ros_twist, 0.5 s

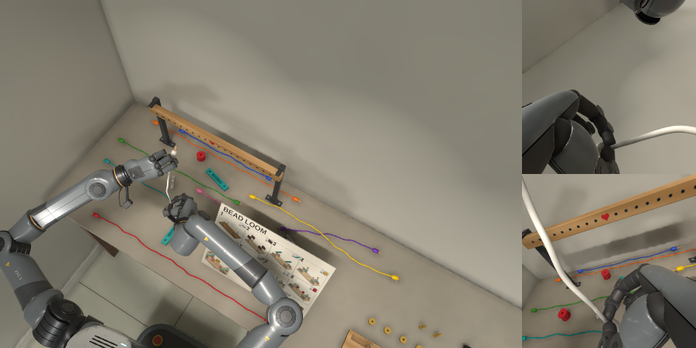R 535 167 240, 6 80 -59, 93 -25 -25, 0, tips 18 35 108, 24 51 110, 6 44 69, -13 41 61. L 607 177 435, 93 -25 -28, -2 72 -70, 0, tips 17 -37 108, 24 -50 109, 6 -45 63, -14 -43 56. Base. Camera 184 -246 1465, 43 15 -89, 44 -89 7

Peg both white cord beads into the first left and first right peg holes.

right_twist: {linear: {x: 0.057, y: -0.015, z: 0.040}, angular: {x: -0.21, y: -0.60, z: 0.26}}
right_gripper: {position: 0.000}
right_thumb: {thumb_x: 0.000, thumb_y: 0.000, thumb_z: 0.000}
right_index: {index_x: 0.000, index_y: 0.000, index_z: 0.000}
right_middle: {middle_x: 0.000, middle_y: 0.000, middle_z: 0.000}
right_ring: {ring_x: 0.000, ring_y: 0.000, ring_z: 0.002}
left_twist: {linear: {x: 0.045, y: 0.008, z: -0.049}, angular: {x: 0.01, y: 0.22, z: -0.09}}
left_gripper: {position: 0.000}
left_thumb: {thumb_x: -0.001, thumb_y: 0.002, thumb_z: 0.002}
left_index: {index_x: 0.000, index_y: -0.004, index_z: 0.003}
left_middle: {middle_x: 0.000, middle_y: 0.000, middle_z: 0.000}
left_ring: {ring_x: 0.000, ring_y: 0.000, ring_z: 0.000}
cmd_vel: {linear: {x: 0.000, y: 0.000}, angular: {z: 0.000}}
